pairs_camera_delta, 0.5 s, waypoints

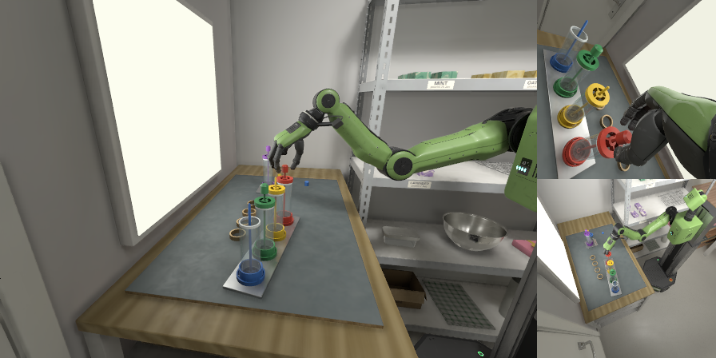R 53 -38 752, -9 85 52, -94 11 -34, 36, tips 15 21 124, 23 72 126, 6 72 125, -10 40 65. Base. Camera 412, 0 -95 -32

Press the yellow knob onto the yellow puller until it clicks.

position x=+0 y=-49 z=-14 rotation rx=+0.3 ry=+0.2 rz=+2.0 grip=-1 thumb thumb_x=+0 thumb_y=+0 thumb_z=+0 index index_x=+0 index_y=+0 index_z=+0 middle middle_x=+1 middle_y=+0 middle_z=+0 ring ring_x=+0 ring_y=+0 ring_z=+1 | base forward=+0 left=+0 turn_left=+0.0
